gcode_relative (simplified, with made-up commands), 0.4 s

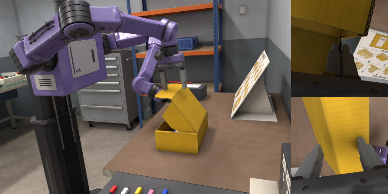R 533 -4 219, 8 0 -100, -100 -2 -8, 66. L 535 103 109, 91 5 -42, -8 100 -5, 6. Base. Camera 799 -882 443, -39 88 -27, 92 38 -9

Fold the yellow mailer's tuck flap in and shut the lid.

T1 G91 G1 X11.4 Y0.4 Z-32.1 A-0.1 B1.9 C0.1 S65.5
T2 G91 G1 X0.0 Y0.0 Z0.0 A0.0 B0.0 C0.0 S0.0
